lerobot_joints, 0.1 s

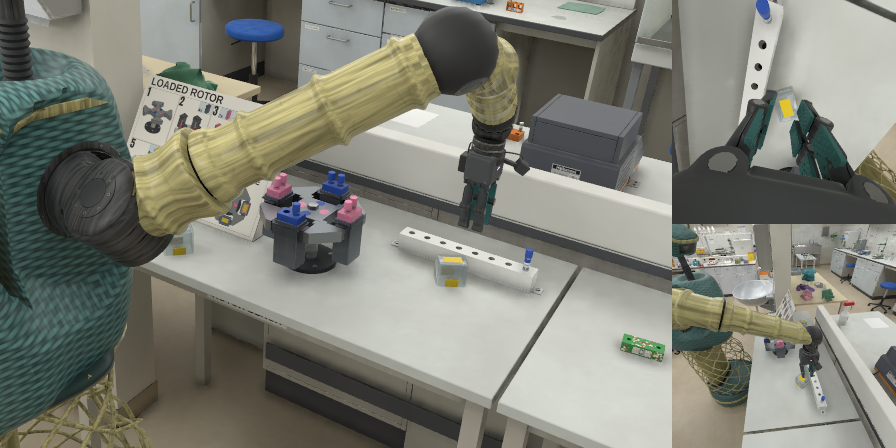R joints 135 40 25 93 127 61 102, 790 -394 157, -1 1 -100, -98 -21 1, 30. Torso joints 590. Base. Camera -518 -1110 881, 68 56 -46, 66 -74 7
{"j1.pos": 134.6, "j2.pos": 39.6, "j3.pos": 24.8, "j4.pos": 92.8, "j5.pos": 126.8, "j6.pos": 61.3, "j7.pos": 101.7, "grip.pos": 27, "t1.pos": 590.3, "forward.pos": 0.0, "left.pos": 0.0, "turn_left.pos": 0.0}

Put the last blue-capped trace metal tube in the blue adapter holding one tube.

{"j1.pos": 130.3, "j2.pos": 39.4, "j3.pos": 25.8, "j4.pos": 85.4, "j5.pos": 127.3, "j6.pos": 62.4, "j7.pos": 96.9, "grip.pos": 27, "t1.pos": 590.3, "forward.pos": -0.2, "left.pos": 0.0, "turn_left.pos": 0.0}
